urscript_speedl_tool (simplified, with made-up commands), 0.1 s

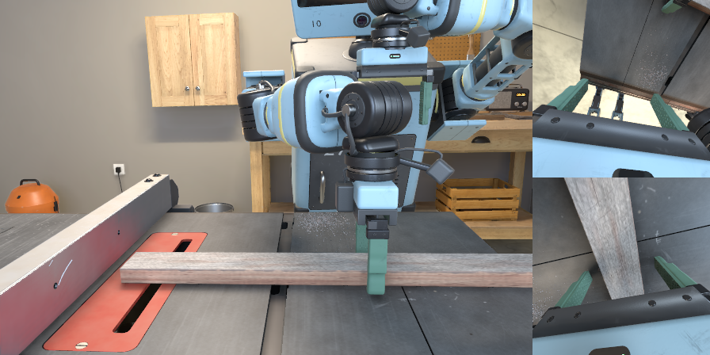R 131 249 560, -1 100 -1, -8 -1 -100, 110. L 217 76 793, 0 100 0, -100 0 1, 110. Camera 1237, -1 22 98, 100 3 0

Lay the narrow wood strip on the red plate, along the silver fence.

right: speedl(in_tool([0.000, 0.000, 0.000, 0.00, 0.00, 0.00]), a=5)
right: rq_move(93)
left: speedl(in_tool([0.000, 0.000, 0.000, 0.00, 0.00, 0.00]), a=5)
left: rq_move(0)
